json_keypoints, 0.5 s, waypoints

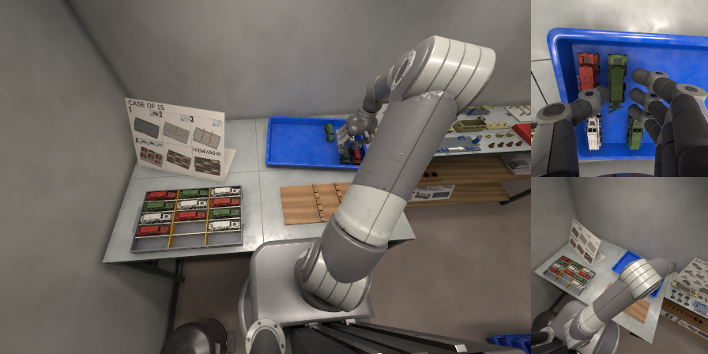R 579 -270 88, 0 4 -100, 14 99 4, 29, tips 0 -27 176, 30 25 178, 0 25 178, -30 25 179. Base. Head -5 57. Camera 10 150 770, 54 -4 -84, -8 -100 0
{"arm": {"points": [579.3, -274.5, 207.8, 575.9, -293.9, 86.9, 582.6, -245.7, 88.8], "thumb": [0.0, -26.9, 175.5], "index": [30.3, 25.3, 178.2], "middle": [0.0, 25.1, 178.3], "ring": [-30.3, 25.4, 178.6]}, "base": [0.0, 0.0, 0.000], "head": [-0.081, 1.001]}

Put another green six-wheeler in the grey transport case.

{"arm": {"points": [580.2, -277.9, 201.8, 577.5, -298.4, 81.1, 584.4, -249.4, 82.7], "thumb": [0.0, -27.2, 175.8], "index": [30.3, 24.6, 178.1], "middle": [0.0, 24.4, 178.2], "ring": [-30.3, 24.2, 178.4]}, "base": [0.0, 0.0, -0.001]}
